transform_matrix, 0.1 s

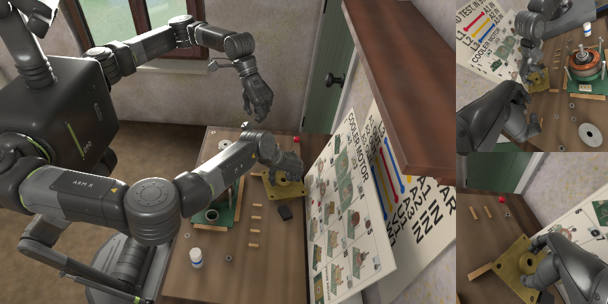R 605 61 55, 0 -1 -100, 86 51 0, 54, tips 15 12 125, 24 81 126, 6 81 125, -9 40 66, -21 39 59. L 498 206 165, 0 0 -100, -65 76 0, 11, tips 17 -28 106, 17 -65 108, 6 -43 74, -10 -40 66, -21 -39 59. Base. Camera 546 -530 744, -13 70 -70, 99 15 -3
right matrix: -0.506 0.862 0.002 0.605 0.862 0.506 -0.007 0.061 -0.007 -0.001 -1.000 0.055; gripper: 0.054; thumb: 0.015 0.012 0.125; index: 0.024 0.081 0.126; middle: 0.006 0.081 0.125; ring: -0.009 0.040 0.066; little: -0.021 0.039 0.059
left matrix: -0.761 -0.649 -0.001 0.498 -0.649 0.761 -0.001 0.206 0.001 0.000 -1.000 0.165; gripper: 0.011; thumb: 0.017 -0.028 0.106; index: 0.017 -0.065 0.108; middle: 0.006 -0.043 0.074; ring: -0.010 -0.040 0.066; little: -0.021 -0.039 0.059
base: 0.000 0.000 0.000

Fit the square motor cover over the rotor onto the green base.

right matrix: -0.506 0.863 0.000 0.604 0.863 0.506 -0.008 0.061 -0.007 -0.003 -1.000 0.054; gripper: 0.052; thumb: 0.015 0.016 0.125; index: 0.024 0.078 0.126; middle: 0.006 0.078 0.125; ring: -0.010 0.040 0.066
left matrix: -0.761 -0.649 -0.001 0.498 -0.649 0.761 0.000 0.206 0.001 0.001 -1.000 0.165; gripper: 0.012; index: 0.017 -0.066 0.108
